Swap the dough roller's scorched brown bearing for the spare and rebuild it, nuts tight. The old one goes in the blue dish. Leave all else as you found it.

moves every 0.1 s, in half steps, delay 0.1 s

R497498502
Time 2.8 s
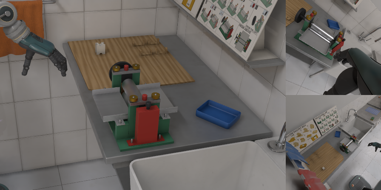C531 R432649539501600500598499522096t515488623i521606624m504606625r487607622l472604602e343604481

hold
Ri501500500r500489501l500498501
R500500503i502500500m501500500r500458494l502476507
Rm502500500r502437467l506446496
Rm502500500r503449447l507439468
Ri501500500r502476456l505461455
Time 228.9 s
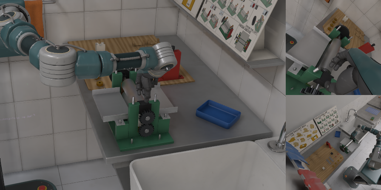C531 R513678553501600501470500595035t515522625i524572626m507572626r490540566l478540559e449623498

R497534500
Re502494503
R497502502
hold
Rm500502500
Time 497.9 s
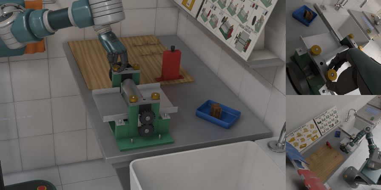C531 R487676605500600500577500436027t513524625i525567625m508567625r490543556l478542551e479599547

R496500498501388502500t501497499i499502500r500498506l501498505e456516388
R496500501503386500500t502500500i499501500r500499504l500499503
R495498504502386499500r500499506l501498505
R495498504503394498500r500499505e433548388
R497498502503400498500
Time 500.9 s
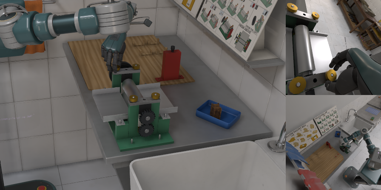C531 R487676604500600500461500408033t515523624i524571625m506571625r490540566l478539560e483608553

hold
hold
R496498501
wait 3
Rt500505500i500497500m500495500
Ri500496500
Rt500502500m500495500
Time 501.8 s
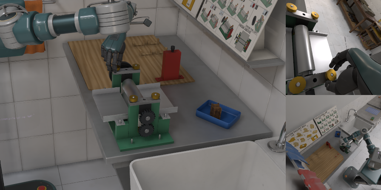C531 R486676605500600500460500408031t515524624i524570625m506570625r490540566l478539560e483608553

Rt500499500i500496500m500495500
Ri500496501m500495500
Rm500495500
Ri500495500m500499500
Ri500493500
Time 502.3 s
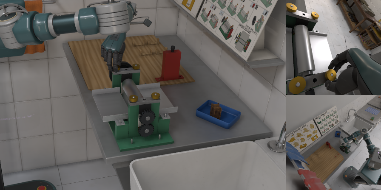C531 R486676605500600500460500408025t514523625i524564626m507563626r490540566l478539560e483608553

Rt501504499i500497499m500498499
Rt502515497i499493498m499492497r500500499l501500498
Rt503524493i498489495m499488495r500500497
Rl501500497
R498500501500510500500t502520494r500500497
R498500501500534500500r500500497l501500498e499500496
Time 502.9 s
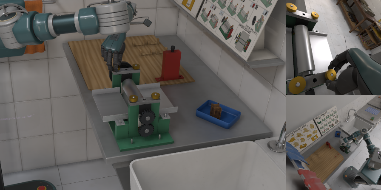C531 R486676605500600500460500408020t514526624i524562626m506561625r490540563l479539557e483608553

R498500501500564500500l501501498
R497498502500592500500t503521494i498488496r500500497l500500498e495506471
R497500502500610500500t504524493i497487496m500488495l500500498
R498500501500618500500t504527491i497486495m500487494r500501497l500500498e486512440
R498500501500620500500t505528491i497485495m499486494l500501498
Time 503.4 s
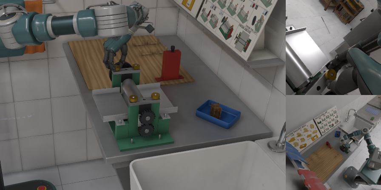C531 R486676605500600500415500447020t514526624i524562625m506561625r490540560l479540554e482609548

R498500501500622500500i498485494r500501498l500501498e471508416
R498500501500620500500r500501498
R498500501500620500500e452504406
R497500500500620500500r500501499l500501499
R497500500500620500500e438506407
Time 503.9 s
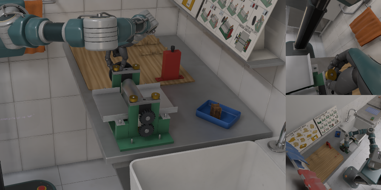C531 R487676605500600500412500548020t514527624i525562625m505561625r490542557l478541552e474611527

R499500498500616500500
R497500500500606500500e442496436
R497500500500596500500
R497500500500588500500
R494500499500580500500
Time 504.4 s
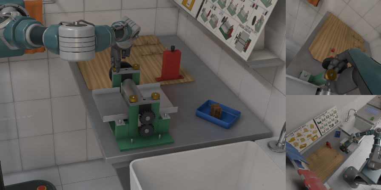C531 R487676605499600500490500599019t514527624i525562625m505561625r490542556l478542551e460611509

R494500499499574498500e480506480
R494500499499572498500e491526485
R494500499499576498500i496483494r500501499e502536493
R494500499500578500500e514538505
R496500501497584500500e532524521
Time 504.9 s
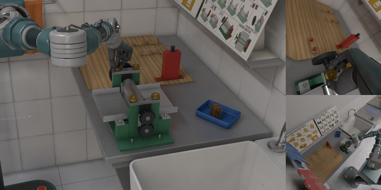C531 R487676605500600500555500584019t514527624i524563626m505561625r490542556l478542551e456613505

R496500501497592500500
R496500501497598500500
R496500501497606500500e571468594
R496500501497616500500
R496500501496620498500t502527490e568470627
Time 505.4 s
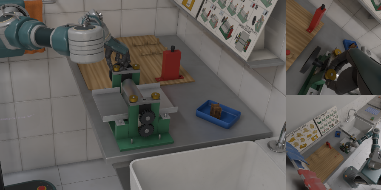C531 R487676605499600501599501517020t515527624i523563626m505561625r490543556l478542551e469613518

R496500501496620498500e551466625
R496500501496620501500e529442619
R496500501497612500500e511434603
R496498501497574500500
R496498501497530500500
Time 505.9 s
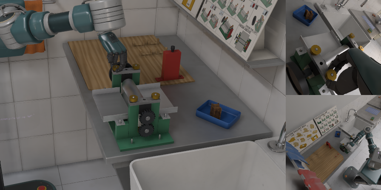C531 R487676605500600501565501424020t514527624i523562626m505561625r490543556l478542551e480601548

hold
hold
R496500501500496500500t502521494i499488496m500490496
R496500501500492500500t501507499i500496499m500496499
R496500501500482500500t500499500i500501500m500501500
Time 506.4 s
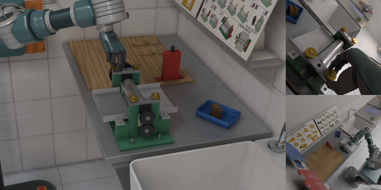C531 R487676605500600500555500417020t514527624i523562626m505561625r490543556l478542551e480599551

R497500502500468500500t499499500i499501500e492492483
R497500502500436500500t499498500i499501500m500502500
R498498501503408500500t499498500i499502500m500503500
R498500501503392500500t500495500i500505500m500508500r500499501l500499501e467510399
R497500502502388499500t500497500i501506499m501509499r500499502
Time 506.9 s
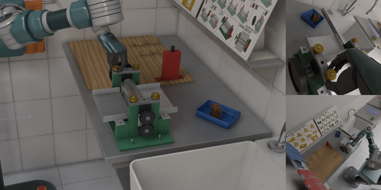C531 R487676605500600500585500447026t514524625i523566626m505564626r490543556l478542551e477599542

R495500504502388499500t501499500i501506499m501506500r500499505l501498505
R497500502502390499500t501501500i501505499m501502500r500499504l501499504e433544375
R498498501502396499500i501500500r500499506
R497498502503402500500t500501500r500499505l501499503
R497498502503410500500t500501500r500499505
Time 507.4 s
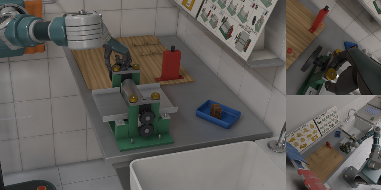C531 R487676604500600499592500540035t515522625i524573625m506571625r490541561l479540555e463606514

R498500501503418500500r500500502l500499503e461522457
R500500503503424500500r500500501
R500498503503426500500e489528483
R500498503502426499500l500501501e502542493
R498500501502424499500e512544503
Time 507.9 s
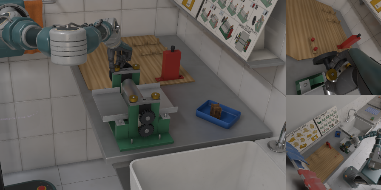C531 R487676605500600500541500591033t515523625i524571625m506571625r491540565l479538559e456613505

R498498501502416499500e524546514
R496498501500406500500
R496500501500396500500
R497500502500390500500
R497500502501388502500
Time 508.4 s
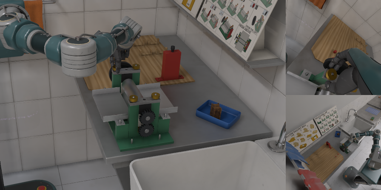C531 R487676604500600500466500594033t515523625i524571625m506571625r491540565l478539560e464621510

R496498501500388500500
R496498501500388500500e555498587
R496500501499388498500e547486587
R497500500499388498500e542482589
R497500500499388498500
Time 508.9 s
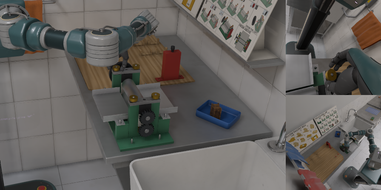C531 R486676605499600501403499523033t515523625i524571625m506571625r491540565l478539560e478621530

R497500500499388498500e526478579
R497500500499386498500e516450576
R499498498498386497500e506428569
R499498498498388497500e500438556
R499498498498412497500
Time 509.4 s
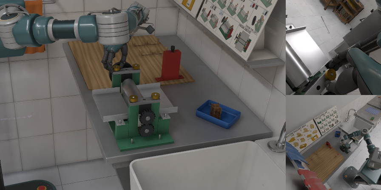C531 R486676605499600501428500431033t515523625i524571625m506571625r491540565l478539560e483612549

R499500498499454498500
hold
hold
hold
R497498502t500505500i500495500m500495500
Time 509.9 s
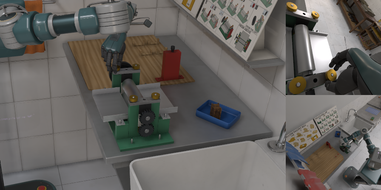C531 R486676605500600500460500408033t515523625i524571625m506571625r491540565l478539560e483608553

hold
Rt500506500i500495500m500495500
Rt500500499i499495500m500495500
Ri500495500m500495500
Ri500495500m500495500
